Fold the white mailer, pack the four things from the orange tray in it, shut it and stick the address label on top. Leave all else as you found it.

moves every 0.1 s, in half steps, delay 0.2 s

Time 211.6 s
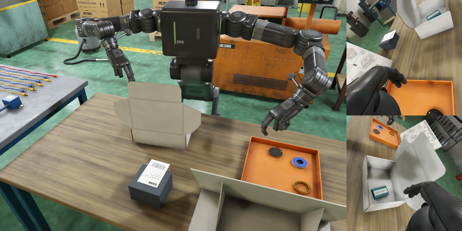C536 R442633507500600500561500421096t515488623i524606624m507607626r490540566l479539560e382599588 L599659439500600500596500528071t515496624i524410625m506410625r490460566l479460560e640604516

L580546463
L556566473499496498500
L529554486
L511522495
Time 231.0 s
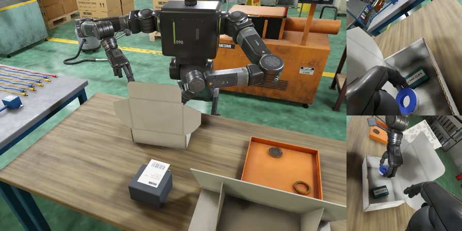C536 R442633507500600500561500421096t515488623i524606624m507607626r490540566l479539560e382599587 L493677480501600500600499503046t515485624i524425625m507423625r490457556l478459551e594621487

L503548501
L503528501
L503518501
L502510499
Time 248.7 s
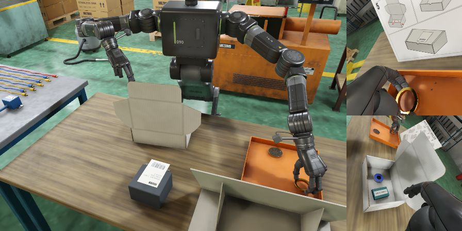C536 R442633507500600500561500421096t515488623i524606624m507607626r490540566l479539560e382598588 L610683400500600500468500595048t515485624i524423625m506421625r491460561l479460555e619615498

L472396527500512500500r500499497l500499498e538458519
L452420546500520500500e542468528
L434448561500528500500e541478533
L421472575503534501500r500499498l500499499e537488532
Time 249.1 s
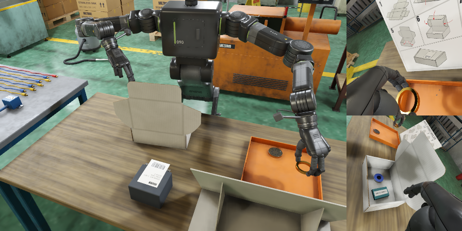C536 R442633507500600500561500421096t515488623i524606624m507607626r490540566l479539560e382598588 L605663404500600499476501597048t515485624i524423625m506422625r490459558l479460552e627606502

L418482579503534501500e532490530
L415486578501534502500
L413490579500536500500r499499499l500499499
L415488578500536500500
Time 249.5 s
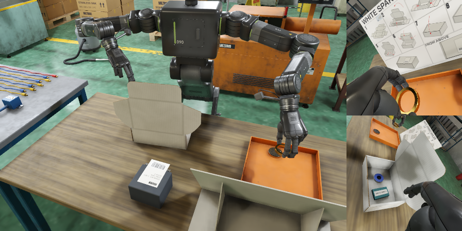C536 R442633507500600500561500421096t515488623i524606624m507607626r490540566l479539560e382599588 L586658422500600500503500600048t515485624i524423625m506422625r490458556l478459551e634604509

L415488578503536501500
L417488577503536501500
L415488578501536502500
L415488578501536502500e496496495
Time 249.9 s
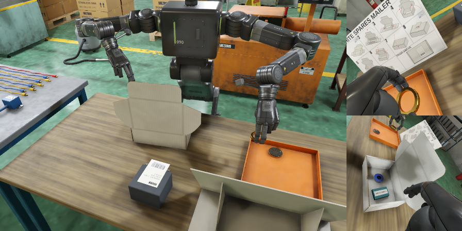C536 R442633507500600500561500421096t515488623i524606624m507607626r490540566l479539560e382599588 L570656436500600500525500597048t515485624i524423625m506422625r490457556l478458551e636604511

L415488578502534499500e494496490
L416486575502534499500e490500485
L416488575501534502500e484504481
L414488576501536502500
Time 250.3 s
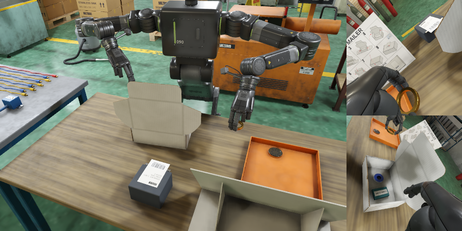C536 R442633507500600500561500421096t515488623i524606624m507607626r490540566l479539560e382598588 L552654452501600500549500587048t515485624i524423625m506422625r490457556l478458551e634603509

L415492571500536500500
L409496563500536500500
L401502553502538499500
L397506544502540499500e431510446
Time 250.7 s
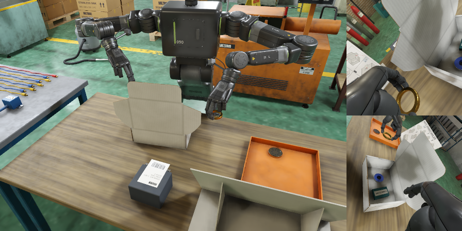C536 R442633507500600500561500421096t515488623i524606624m507607626r490540566l479539560e382599587 L533652466500600499570500572048t515485624i524423625m506422625r490457556l478458551e627605502

L396510536501540502500
L394512532501538502500
L392514531501538502500
L394512530500540500500
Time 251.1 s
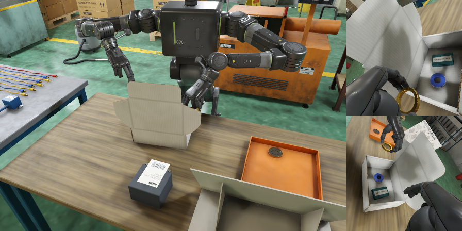C536 R442633507500600500561500421096t515488623i524606624m507607626r490540566l479539560e382599587 L511655474501600500587499549048t515485624i524423625m506422625r490457556l478458551e611609491

L396512531498540501500
L396514531499538503500e401508475
L400522530501536502500
L413536525501532502500
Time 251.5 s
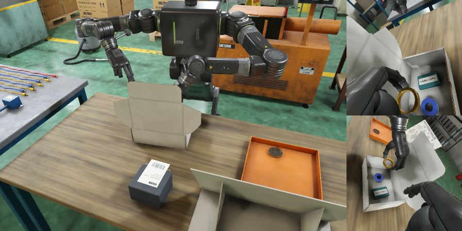C536 R442633507500600500561500421096t515488623i524606624m507607626r490540566l479539560e382598587 L488658480501600500598499522048t515485624i524423625m506422625r490457556l478458551e590612484

L435562520499524503500
L462578513499514503500
L487588505
L501582502
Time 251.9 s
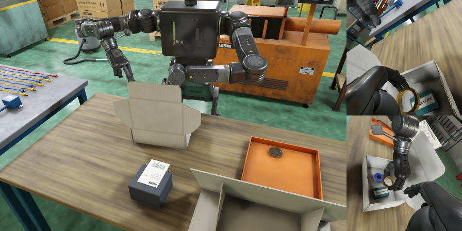C536 R441633507500600500561500421096t515488623i524606624m507607626r490540566l479539560e382598587 L473670484501600500600499503048t515485624i524423625m506422625r490457556l478458551e575618484

L503560501
L503536501e496514506
L503524501e496506502
L503514501
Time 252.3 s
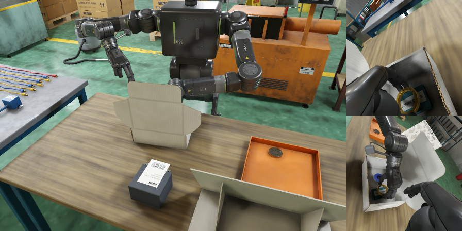C536 R442633507500600500561500421096t515488623i524606624m507607626r490540566l479539560e382598587 L473684484500600500600500503048t515485624i524423625m506422625r490457556l478458551e574625486

L503508501
hold
L503498501500502500500
hold
